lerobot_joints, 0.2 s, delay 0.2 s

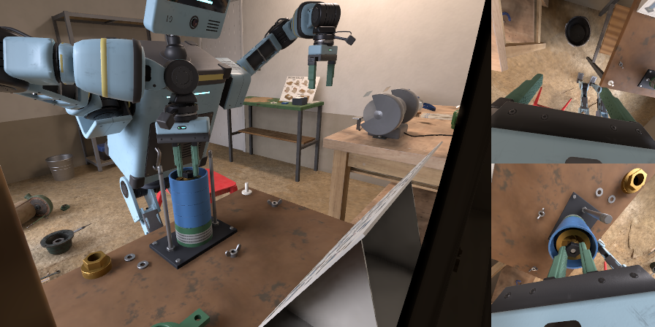R joints 144 48 -111 120 -74 82 111, 425 -213 190, 1 -1 -100, -69 -73 0, 24. L joints -1 132 42 99 127 -91 34, 455 335 349, 0 0 -100, 0 -100 0, 110. Torso joints 419. Base. Camera 935 -555 422, -65 68 -34, 73 68 -2
{"right_j1.pos": 143.6, "right_j2.pos": 48.1, "right_j3.pos": -111.3, "right_j4.pos": 120.2, "right_j5.pos": -74.3, "right_j6.pos": 81.5, "right_j7.pos": 111.0, "right_grip.pos": 22, "left_j1.pos": -1.4, "left_j2.pos": 132.0, "left_j3.pos": 42.1, "left_j4.pos": 98.8, "left_j5.pos": 127.3, "left_j6.pos": -91.0, "left_j7.pos": 33.9, "left_grip.pos": 100, "t1.pos": 418.8, "forward.pos": 0.0, "left.pos": 0.0, "turn_left.pos": 0.0}

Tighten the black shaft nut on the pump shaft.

{"right_j1.pos": 143.7, "right_j2.pos": 48.1, "right_j3.pos": -111.4, "right_j4.pos": 120.2, "right_j5.pos": -74.3, "right_j6.pos": 81.5, "right_j7.pos": 111.9, "right_grip.pos": 36, "left_j1.pos": -1.4, "left_j2.pos": 132.0, "left_j3.pos": 42.1, "left_j4.pos": 98.8, "left_j5.pos": 127.3, "left_j6.pos": -91.0, "left_j7.pos": 33.9, "left_grip.pos": 100, "t1.pos": 418.8, "forward.pos": -0.2, "left.pos": -0.1, "turn_left.pos": 0.0}
